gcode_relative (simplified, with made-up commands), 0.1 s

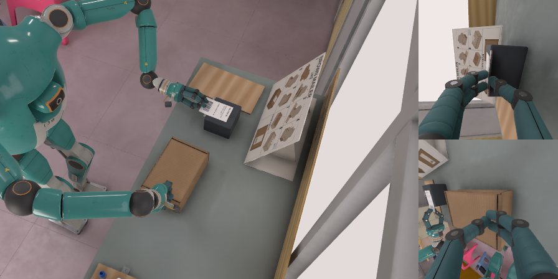R 641 -128 114, 7 57 -82, -4 -82 -57, 0, tips 0 -4 145, 12 4 147, -12 6 146. L 605 287 79, 99 -4 -9, -9 0 -100, 0, tips 0 8 146, 12 -8 147, -12 -8 147. Base. Camera 903 -637 1358, -14 52 -84, 93 36 6

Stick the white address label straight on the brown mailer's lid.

T2 G91 G1 X-3.6 Y0.4 Z6.1 A0.0 B0.0 C0.0 S0.3
T2 M100 (thumb) 0.0 -2.8 -1.5
T2 M100 (index) 0.0 1.8 -0.8
T2 M100 (middle) 0.0 1.7 -1.0
